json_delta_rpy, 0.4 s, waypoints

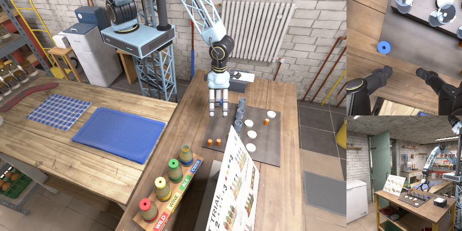R 97 672 102, 0 -1 -100, 80 61 0, 51, tips 0 -38 176, 30 125 157, 0 36 178, -30 124 157. Base. Camera 742 1009 776, -47 -48 -74, -65 76 -8

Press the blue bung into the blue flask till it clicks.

{"arm": {"position": {"x": -70.7, "y": -4.9, "z": -28.6}, "rotation": {"roll": 0.1, "pitch": 0.1, "yaw": 0.1}, "thumb": {"thumb_x": 0.0, "thumb_y": -0.3, "thumb_z": 0.0}, "index": {"index_x": 0.0, "index_y": 0.9, "index_z": -0.3}, "middle": {"middle_x": 0.0, "middle_y": 0.2, "middle_z": 0.0}, "ring": {"ring_x": 0.0, "ring_y": -0.4, "ring_z": 0.7}}, "base": {"forward": 0.0, "left": -0.2, "turn_left": 0.0}}
